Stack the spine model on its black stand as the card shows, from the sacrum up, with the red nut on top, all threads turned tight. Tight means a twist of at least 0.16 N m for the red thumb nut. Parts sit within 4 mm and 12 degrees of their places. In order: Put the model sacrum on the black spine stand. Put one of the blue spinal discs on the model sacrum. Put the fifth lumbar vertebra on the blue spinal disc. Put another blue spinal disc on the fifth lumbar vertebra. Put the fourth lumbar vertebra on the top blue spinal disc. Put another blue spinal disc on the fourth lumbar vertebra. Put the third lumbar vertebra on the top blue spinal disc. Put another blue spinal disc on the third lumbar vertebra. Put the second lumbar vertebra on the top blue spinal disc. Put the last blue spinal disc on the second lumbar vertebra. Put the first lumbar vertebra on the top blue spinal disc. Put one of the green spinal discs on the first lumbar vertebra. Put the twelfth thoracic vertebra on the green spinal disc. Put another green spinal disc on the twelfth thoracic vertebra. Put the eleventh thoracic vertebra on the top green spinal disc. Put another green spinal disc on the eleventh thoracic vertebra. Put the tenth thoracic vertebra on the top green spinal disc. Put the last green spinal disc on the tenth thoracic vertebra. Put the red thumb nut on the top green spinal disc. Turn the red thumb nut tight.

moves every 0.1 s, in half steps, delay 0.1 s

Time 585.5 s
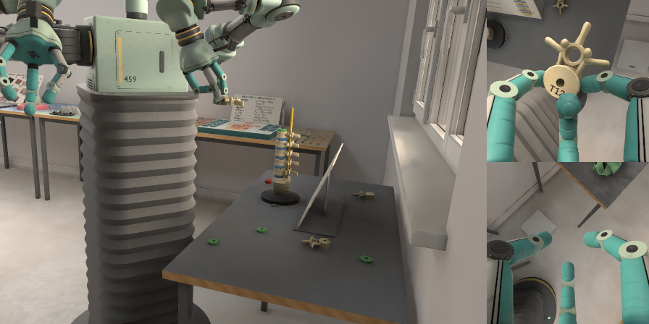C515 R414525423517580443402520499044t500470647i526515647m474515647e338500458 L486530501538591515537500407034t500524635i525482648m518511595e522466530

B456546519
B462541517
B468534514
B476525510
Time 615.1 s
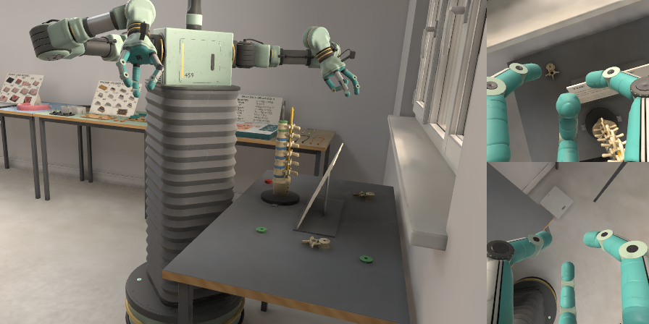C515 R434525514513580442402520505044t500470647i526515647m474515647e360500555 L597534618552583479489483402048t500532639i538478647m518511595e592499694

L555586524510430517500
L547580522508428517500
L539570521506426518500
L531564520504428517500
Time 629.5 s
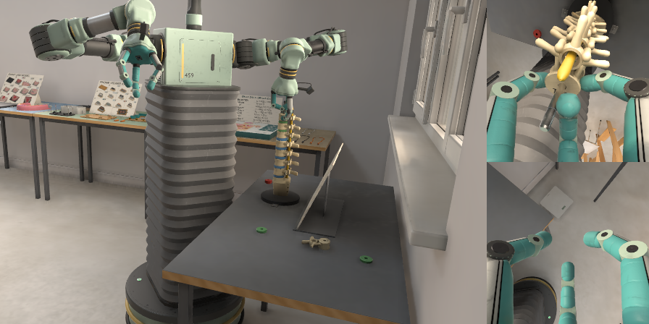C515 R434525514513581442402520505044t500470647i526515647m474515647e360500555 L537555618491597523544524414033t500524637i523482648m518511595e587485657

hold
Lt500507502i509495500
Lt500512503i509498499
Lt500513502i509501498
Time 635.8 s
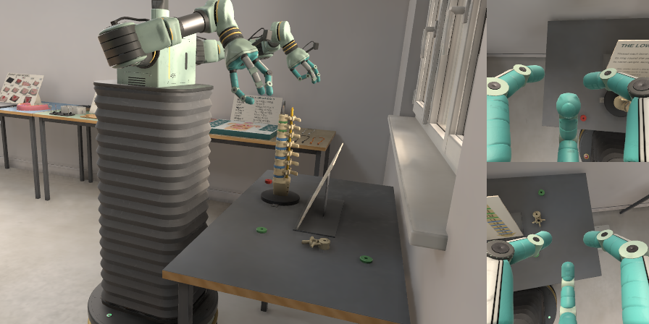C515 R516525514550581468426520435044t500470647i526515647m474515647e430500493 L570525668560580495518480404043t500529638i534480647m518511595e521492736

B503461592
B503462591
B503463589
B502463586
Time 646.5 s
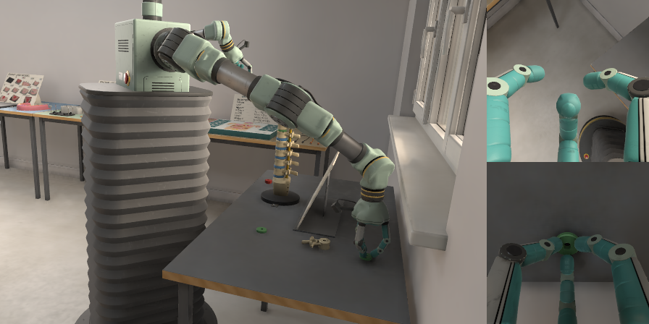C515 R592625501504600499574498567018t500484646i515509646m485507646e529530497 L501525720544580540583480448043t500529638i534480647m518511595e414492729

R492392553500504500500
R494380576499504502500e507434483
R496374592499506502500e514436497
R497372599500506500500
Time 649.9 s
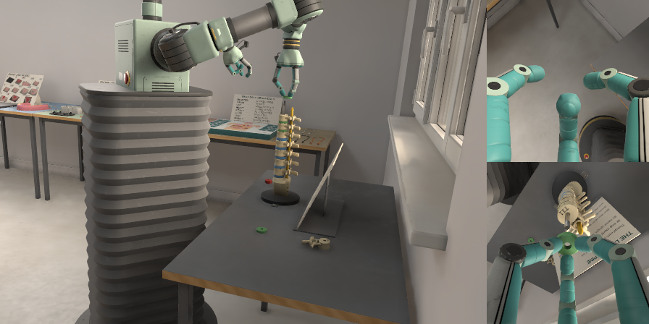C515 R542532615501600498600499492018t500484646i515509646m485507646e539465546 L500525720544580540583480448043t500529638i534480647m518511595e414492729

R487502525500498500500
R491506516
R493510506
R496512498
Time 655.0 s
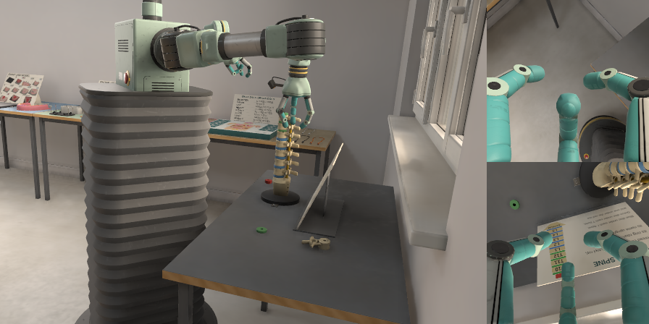C515 R544555573501600510587494549044t500470647i526515647m474515646e535493498 L500525720544580540583480448043t500529638i534480647m518511595e414492729

R498598367508456497500
R507600368508460497500
R516602372506464496500
R527604377506470496500
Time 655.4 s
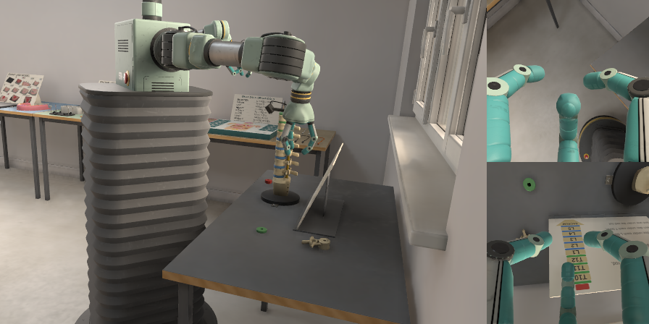C515 R544572551499599515571490569044t500470647i526515647m474515646e520503477 L501525720544580540583480448043t500529638i534480647m518511595e414492729

R537606383506474496500
R549610390508480497500
R559612399506484496500
R563616409506488496500
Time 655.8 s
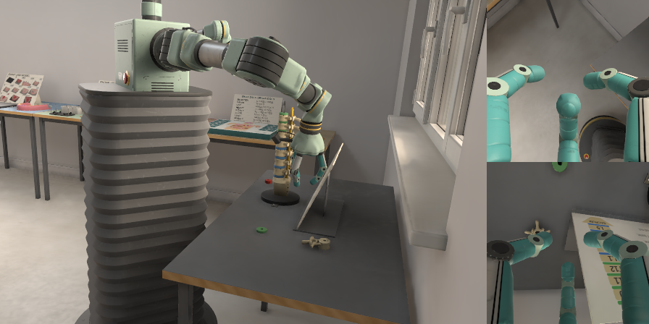C515 R550590531498598518560487579044t500470647i526515647m474515646e510506470 L500525720544580540583480448043t500529638i534480647m518511595e414492729

R561614424504488495500
R547600446503490497500
R532580466
R516554483501496498500
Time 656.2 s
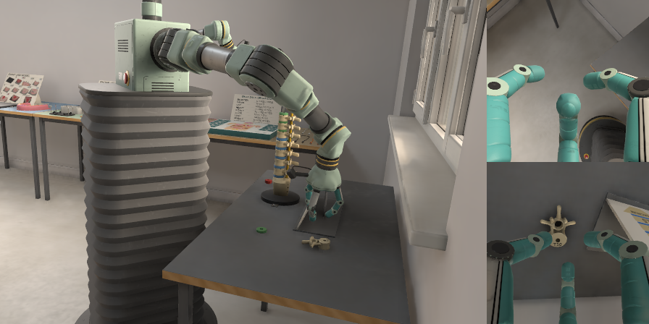C515 R560609518498598521554483583044t500470647i526515647m474515646e514511473 L501525720544580540583480448043t500529638i534480647m518511595e414492729

R505536493501496498500
hold
R499506502
hold
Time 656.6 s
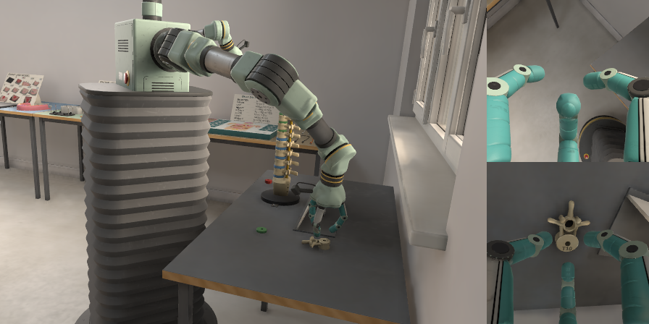C515 R563617516497597522552482584044t500470647i526515647m474515646e516515476 L501525720544580540583480448043t500529638i534480647m518511595e414492729

hold
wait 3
R497496503
hold
R497496503
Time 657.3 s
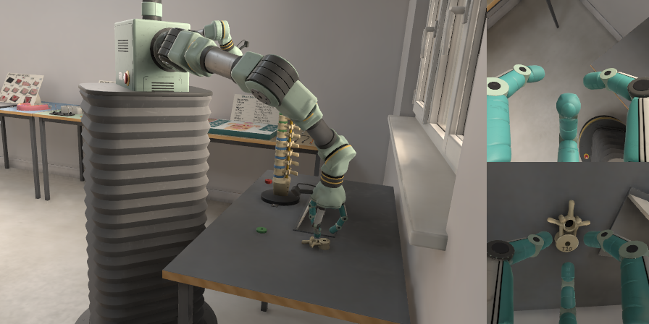C515 R563618516498598522552482584044t500470647i526515647m474515646e517515476 L501525720544580540583480448043t500529638i534480647m518511595e414492729

hold
R497496501
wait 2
Rt500489500i510506500m506496502
Rm513492495
Rm514492494
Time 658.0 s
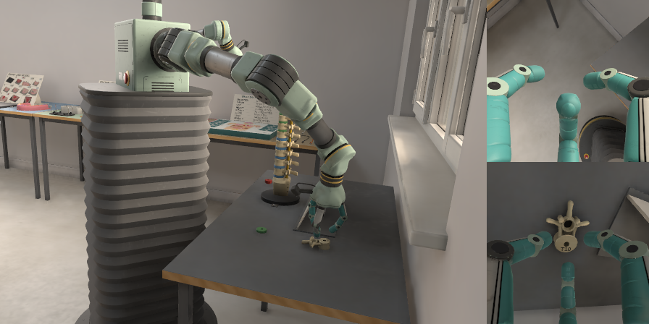C515 R563618516498598522552482584046t500468647i527516647m475515647e517515476 L501525720544580540583480448043t500529638i534480647m518511595e414492729

Rm514492494
Rm513493492
Rm513493492
Rm512493491
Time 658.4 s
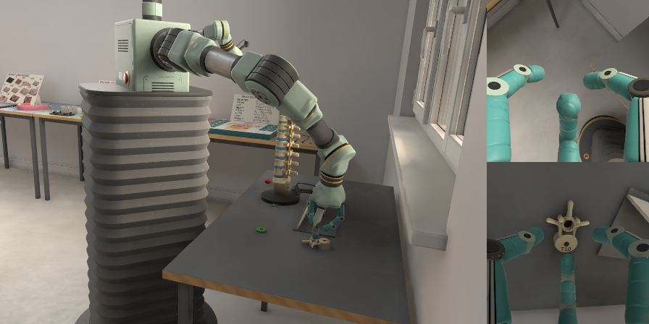C515 R563618516498598522552482584045t500459647i536521647m492505641e517515476 L501525720544580540583480448043t500529638i534480647m518511595e414492729

Rm511493490
Rm511494490
Rm510494489
Rm509495488
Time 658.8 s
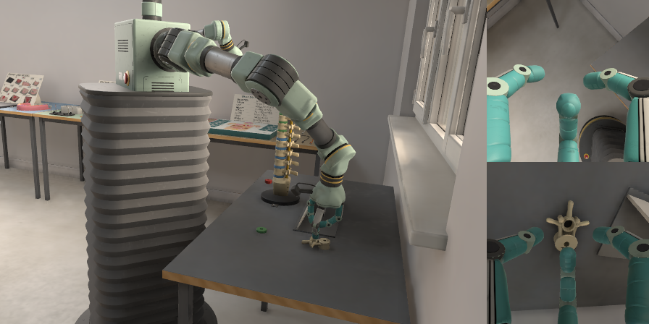C515 R563618516498598522552482584043t500459647i536521647m506497629e517515476 L501525720544580540583480448043t500529638i534480647m518511595e414492729

Rm509495488
Rm507496488
Rm505497490
Rm503498492
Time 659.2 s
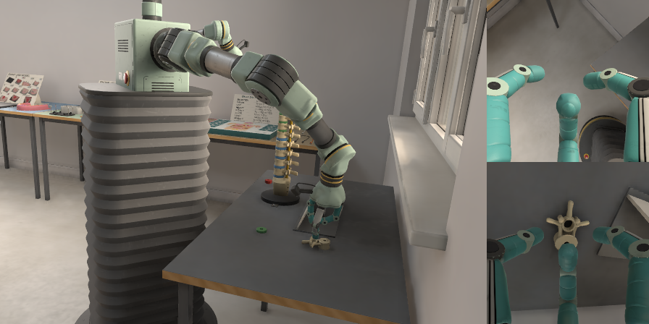C515 R563618516498598522552482584051t500459647i536521647m516491615e517515476 L501525720544580540583480448043t500529638i534480647m518511595e414492729

Rt500503498m501499493
Rt500502498m500500494
Rm500500494
Rt500502498m500500494
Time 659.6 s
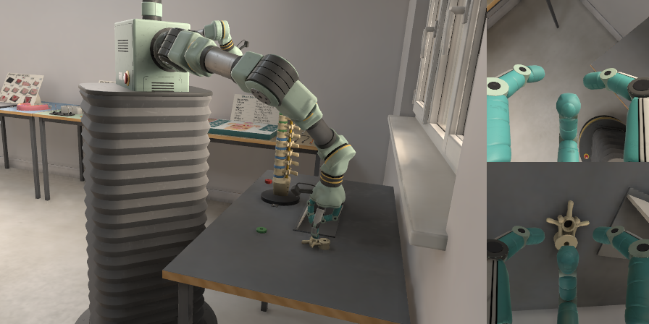C515 R563618516498598522552482584052t500461645i536521647m519489605e517515476 L501525720544580540583480448043t500529638i534480647m518511595e414492729

Rm500500494
Rm499500495
Rt500502498m499501495
Rt500502498
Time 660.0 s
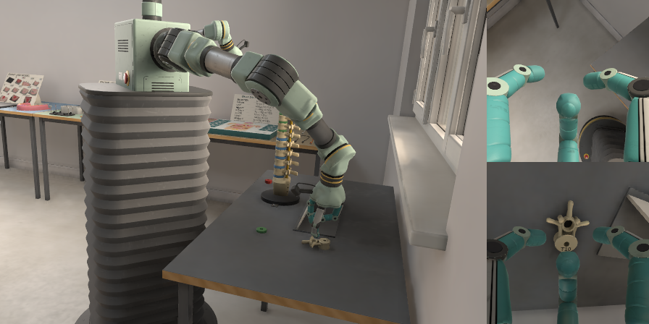C515 R563618516498598522552482584050t500463643i536521647m518489598e517515476 L501525720544580540583480448043t500529638i534480647m518511595e414492729

Rt500503498
Rt500503498
Rt500503498
Rt500503498
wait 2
R510514502t500501499e518508519
R524532506
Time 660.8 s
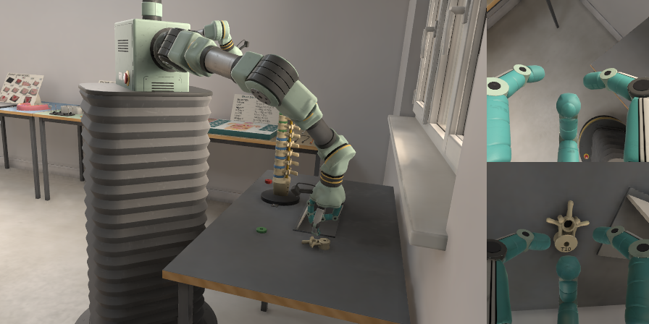C515 R563618516498598522552482584046t500469639i536521647m518490595e517515476 L501525720544580540583480448043t500529638i534480647m518511595e414492729

R536550507501500498500
R539554506
R529550504
R518538503
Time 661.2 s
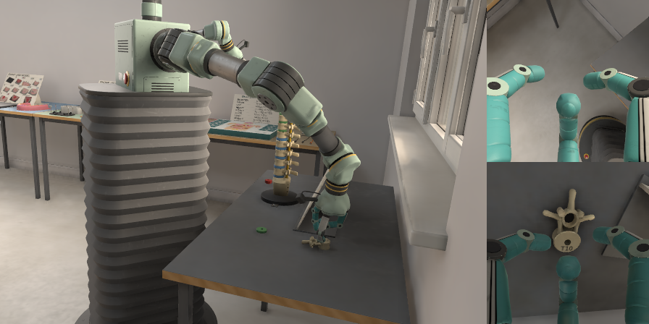C515 R568625517498597522551482584045t500470638i536521647m518490595e521519482 L501525720544580540583480448043t500529638i534480647m518511595e414492729

R506526501
R500516500
R498508499
R497502501500500500500
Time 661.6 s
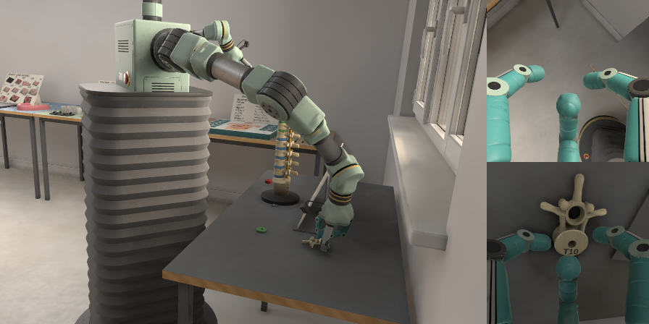C515 R570631517498597523552482584045t500470638i536521647m518490595e523524486 L501525720544580540583480448043t500529638i534480647m518511595e414492729

hold
Rt500501498
Rt500500498
Rt500501498
Rt500508499i491495501
Rt500508500
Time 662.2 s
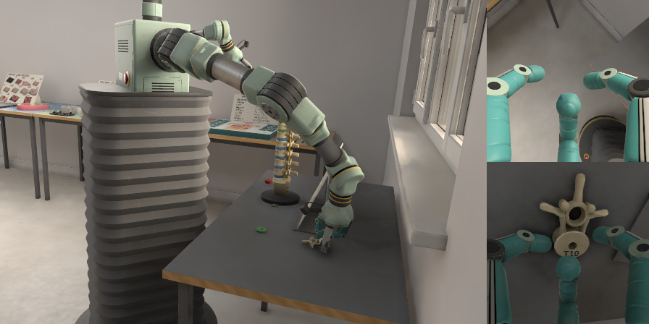C515 R570631517498597523552482584045t500471636i536521647m518490595e523525486 L501525720544580540583480448043t500529638i534480647m518511595e414492729

Rt500506501i491495500
Ri490494499
Rt500502500i490493499
Rt500504497
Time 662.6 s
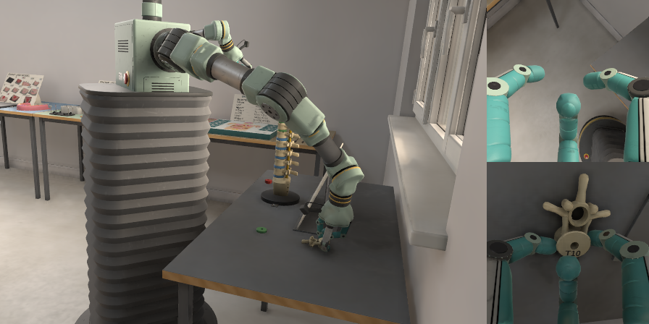C515 R570631517498597523552482584034t500477637i527517648m518490595e523525486 L501525720544580540583480448043t500529638i534480647m518511595e414492729

hold
hold
Rt500505496
Rt500506496
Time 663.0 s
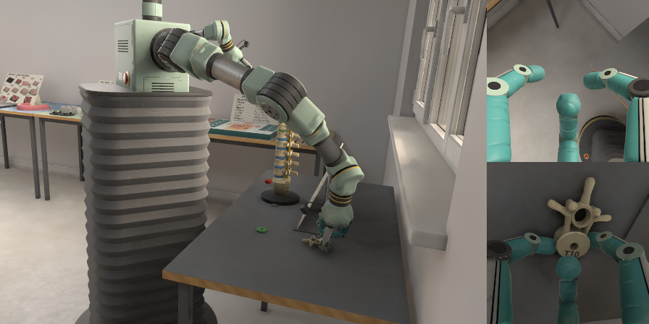C515 R570631517498597523552482584033t500477636i525517649m518490595e523524486 L501525720544580540583480448043t500529638i534480647m518511595e414492729

hold
hold
R498478499
R496458500500498500500
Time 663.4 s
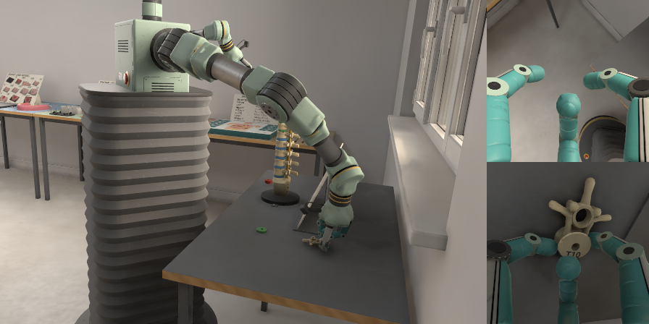C515 R570631517498597523552482584032t500478635i525518649m518490595e523524486 L501525720544580540583480448043t500529638i534480647m518511595e414492729

R485440504500486500500
R470436509500470500500
R454438517500450500500
R441440525500436500500
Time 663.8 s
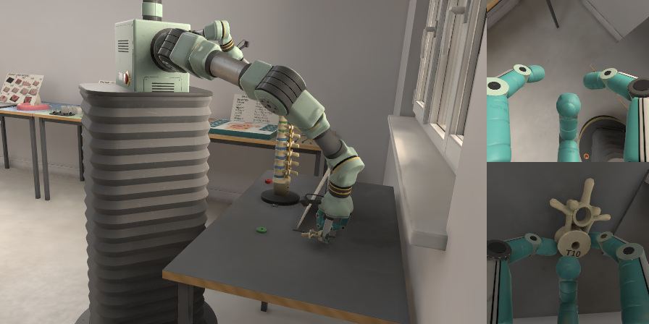C515 R568624518496597522546482587032t500478635i525518649m518490595e522520482 L501525720544580540583480448043t500529638i534480647m518511595e414492729

R435442535502426501500
R433440541502424501500
R434436548502424501500
R434432552500424500500e500476496
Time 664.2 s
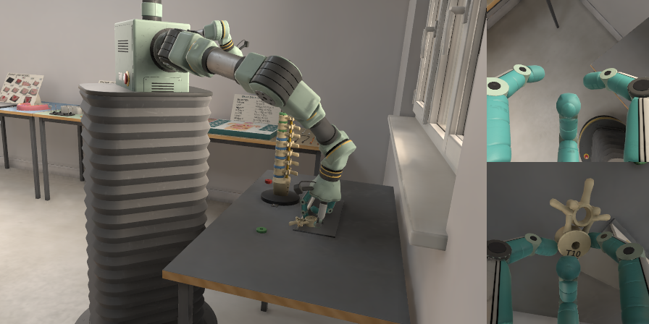C515 R558614522488597520509481598032t500478635i525518649m518490595e519515478 L501525720544580540583480448043t500529638i534480647m518511595e414492729

R434428557500424500500e507476503
R435424561499422502500
R436420568501424503500
R438416574501424503500
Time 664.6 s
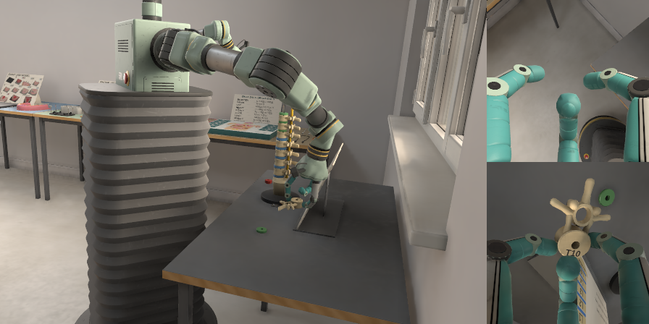C515 R548603531482597513466481592032t500479635i525518649m518490595e518511477 L501525720544580540583480448043t500529638i534480647m518511595e414492729

R440410579501424503500
R442406584499424502500
R443402589499424502500
R445400594499424502500
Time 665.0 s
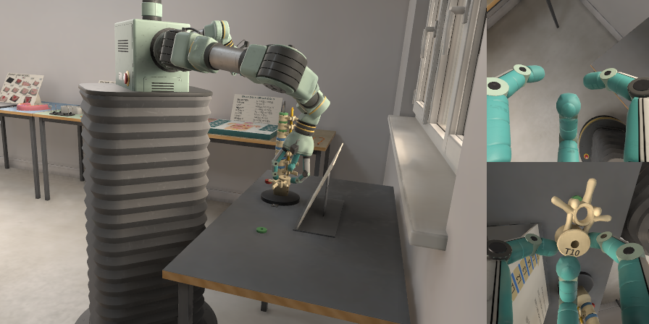C515 R538589544477597504430481569032t500479635i525518649m518490595e523508481 L501525720544580540583480448043t500529638i534480647m518511595e414492729

R448396597499424502500
R451394603499424502500
R456390607499424502500
R459390611499424502500
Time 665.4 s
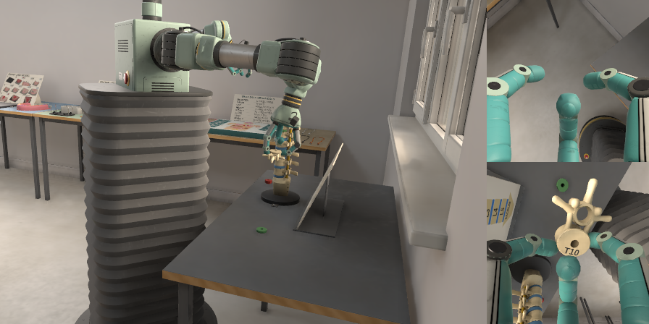C515 R529572560477597493407481532032t500479635i525518649m518490595e533503495 L501525720544580540583480448043t500529638i534480647m518511595e414492729

R465390613499424502500
R469392617500424500500
R477396619500424500500
R486400620500424500500
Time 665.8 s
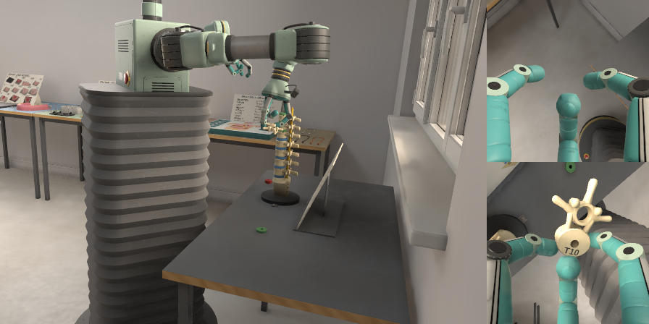C515 R523554578482597483402480490032t500479635i525518649m518490595e543492519 L501525720544580540583480448043t500529638i534480647m518511595e414492729

R497410618499424502500
R509420617499424502500
R522440612499426502500
R534456604500430500500
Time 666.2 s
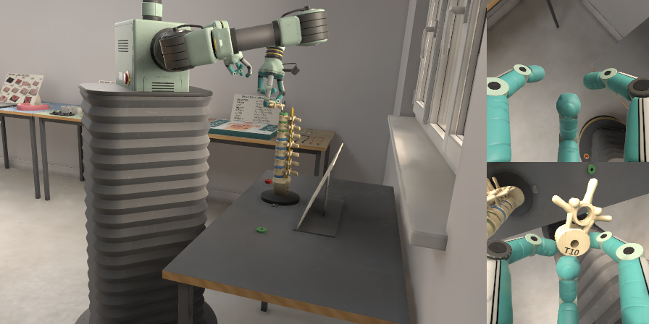C515 R523539599491597477416480449032t500479635i525518649m518490595e545480544 L500525720544580540583480448043t500529638i534480647m518511595e414492729

R540478585500442500500
R540492563501456498500
R534500538501472498500
R525502524503482499500e496506524
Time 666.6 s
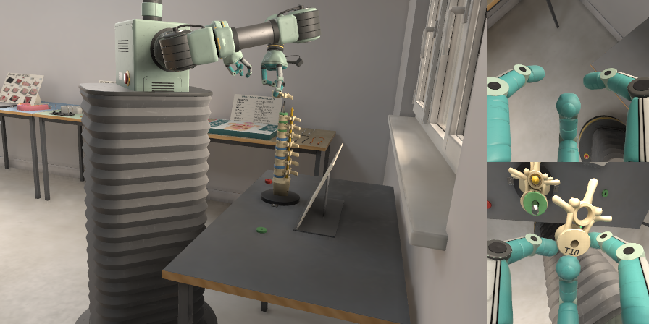C515 R529533615499597474440479423032t500479635i525518649m518490595e542479560 L500525720544580540583480448043t500529638i534480647m518511595e414492729

R513502510e498504514
hold
hold
hold
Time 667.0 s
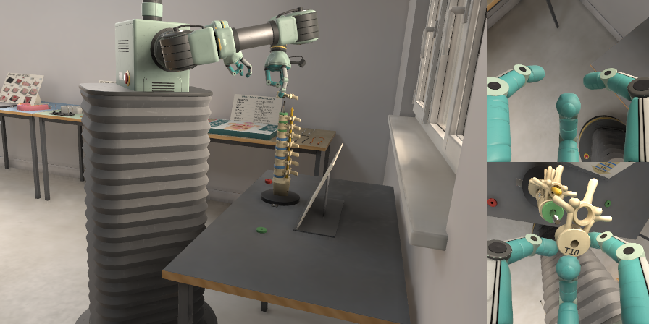C515 R532534618502597475446480418032t500479635i525518649m518490595e542479563 L500525720544580540583480448043t500529638i534480647m518511595e414492729

hold
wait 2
R501498494
R501498492
hold
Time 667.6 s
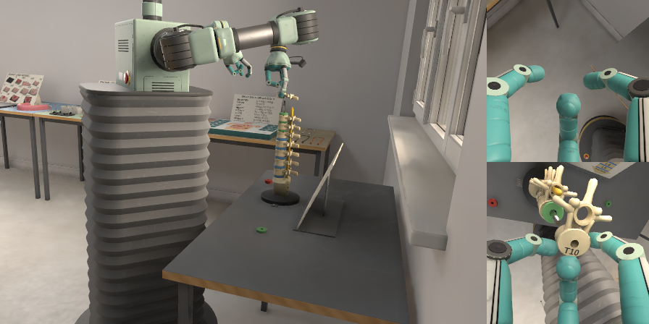C515 R533534618502597475446480418032t500479635i525518649m518490595e542479563 L500525720544580540583480448043t500529638i534480647m518511595e414492729

hold
hold
R499498497498498499500
R505496504500494496500
R511496509501490492500
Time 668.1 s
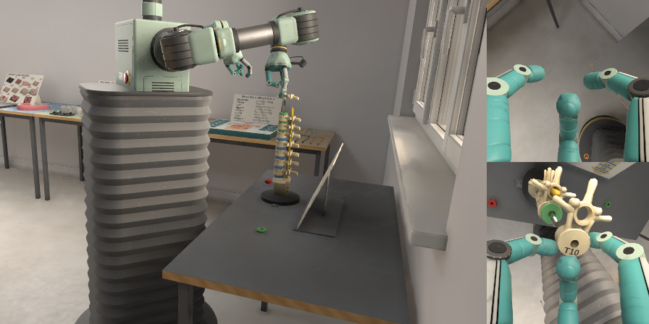C515 R533534617502597475446480418032t500479635i525518649m518490595e542480562 L500525720544580540583480448043t500529638i534480647m518511595e414492729

R514498513502490490500
R511500509502490490500
R508500506503492493500
R504500502503492493500
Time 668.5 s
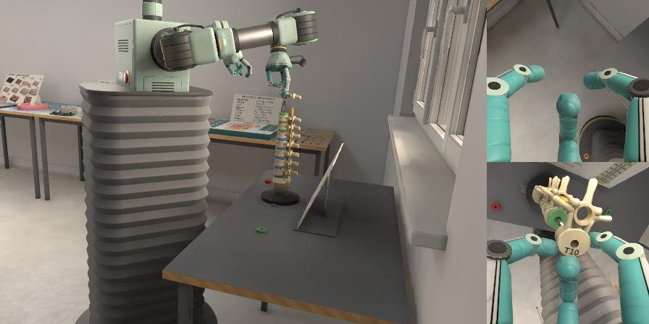C515 R535534620508597475450482415032t500479635i525518649m518490595e542480564 L500525720544580540583480448043t500529638i534480647m518511595e414492729

R503504499
R501508498
R501510498
R499512497
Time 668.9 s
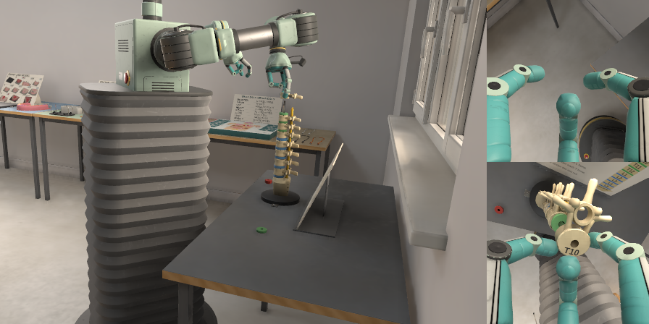C515 R536535620511597477452485413032t500479635i525518649m518490595e542481564 L500525720544580540583480448043t500529638i534480647m518511595e414492729

R499512497
R497514497
R499516497
R500520496
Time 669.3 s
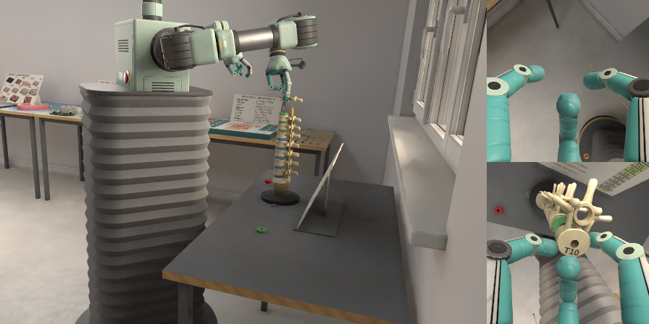C515 R536538621511597477452485413032t500479635i525518649m518490595e543483565 L500525720544580540583480448043t500529638i534480647m518511595e414492729

R500524496
R498528495
R497530497
R497532497
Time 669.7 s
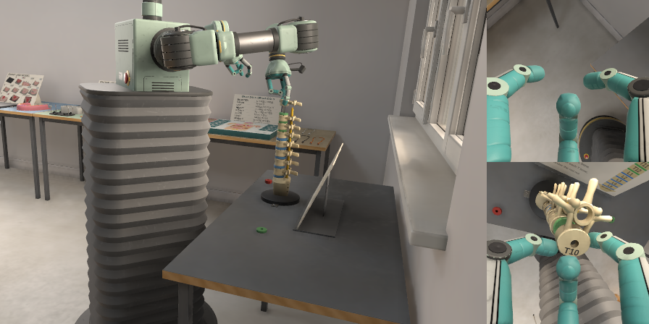C515 R536542620511597477452485413032t500479634i525518649m518490595e543486565 L500525720544580540583480448043t500529638i534480647m518511595e414492729

R499528497
R500520496
R500510496
hold
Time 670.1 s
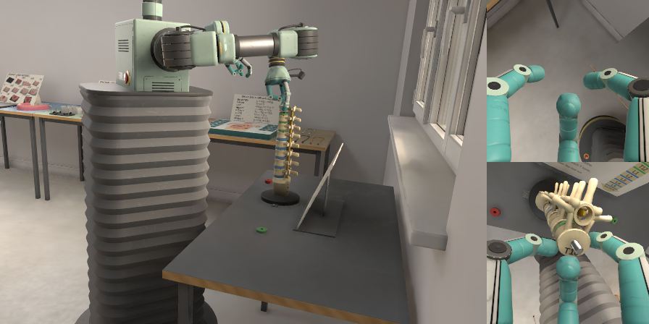C515 R536547621511597477452485413032t500479634i525518649m518490595e544491565 L500525720544580540583480448043t500529638i534480647m518511595e414492729

hold
hold
Rt500492504i508503499
Rt500488504i508500498
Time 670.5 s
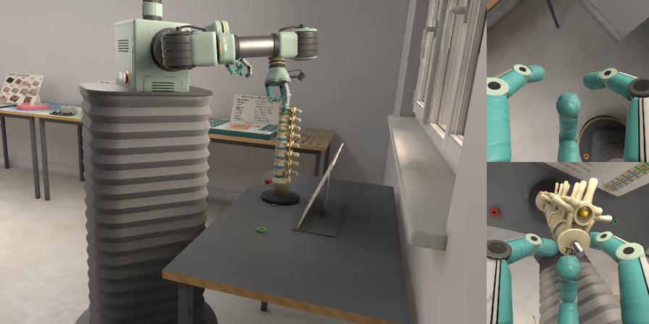C515 R536548620511597477452485413032t500479635i525518649m518490595e544491565 L500525720544580540583480448043t500529638i534480647m518511595e414492729

Rt500485504i509499498
Rt500496501i506501498
Rt500503500i502502499
Rt500506500i499502500
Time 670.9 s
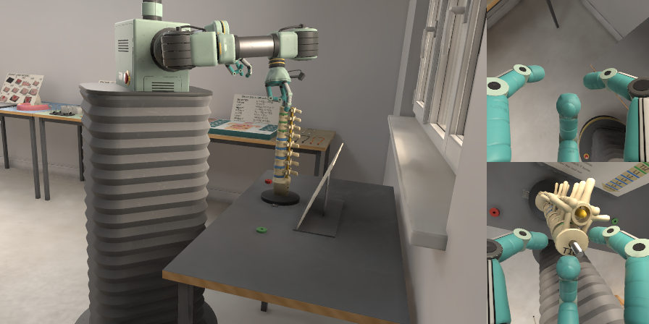C515 R536548620511597477452485413045t500467639i534518647m518490595e544491565 L500525720544580540583480448043t500529638i534480647m518511595e414492729

Rt500504500
Rt500502500
hold
Rt500501500
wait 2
R479496498
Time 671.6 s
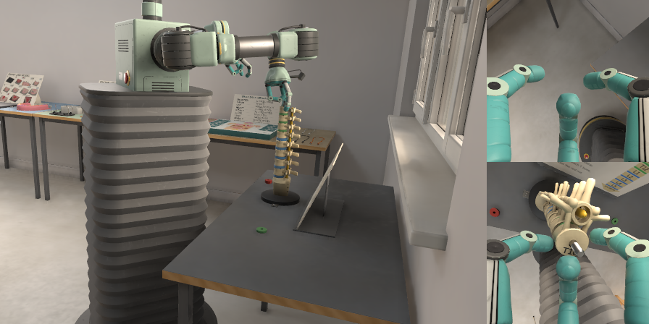C515 R536548620511597477452485413041t500473639i532519647m518490595e544491565 L500525720544580540583480448043t500529638i534480647m518511595e414492729

R457492499
R428488500
R410488496500506500500
R404508474502526501500e495490511
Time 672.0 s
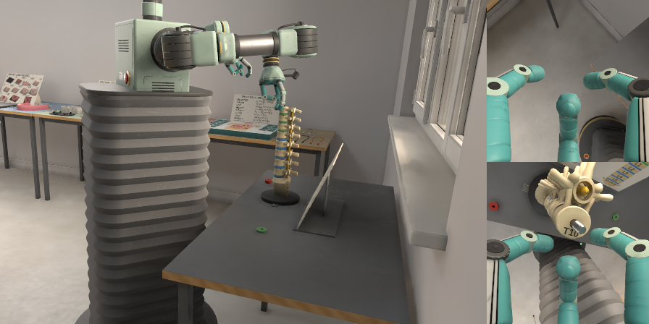C515 R529547621512597477452485413041t500473639i532519647m518490595e543489566 L501525720544580540583480448043t500529638i534480647m518511595e414492729

R413534450502548501500e505510489
R433556428504564500500
R455568418504572500500
R473572415506574501500
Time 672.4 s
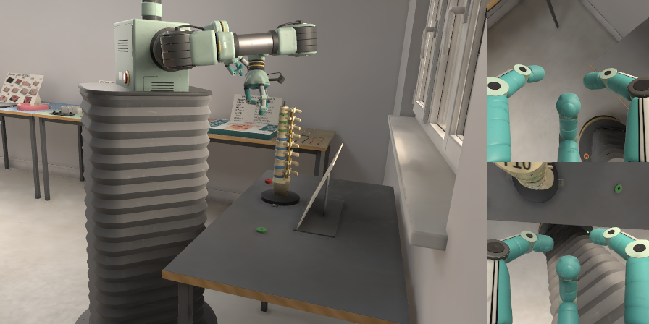C515 R515552613506597476431487428041t500473639i532519647m518490595e543488566 L500525720545580540583480448043t500529638i534480647m518511595e414492729

R486574416506574501500
R494572417507574499500
R501572416505574498500
R508572416506574496500
